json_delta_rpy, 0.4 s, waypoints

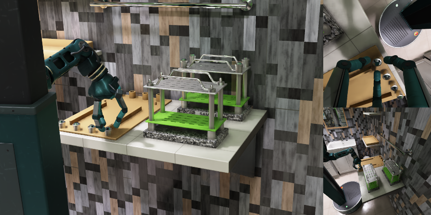R 286 -112 44, 0 0 -100, -26 97 0, 38, tips 0 -27 152, 23 14 153, -23 14 153. Base. Camera -945 -521 525, 93 18 -32, 18 -98 -3

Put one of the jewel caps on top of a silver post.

{"arm": {"position": {"x": -0.5, "y": -0.1, "z": -20.0}, "grip": 0.26, "thumb": {"thumb_x": 0.0, "thumb_y": -0.1, "thumb_z": 0.0}, "index": {"index_x": 0.0, "index_y": 0.1, "index_z": 0.0}, "middle": {"middle_x": 0.0, "middle_y": 0.1, "middle_z": -0.1}}}
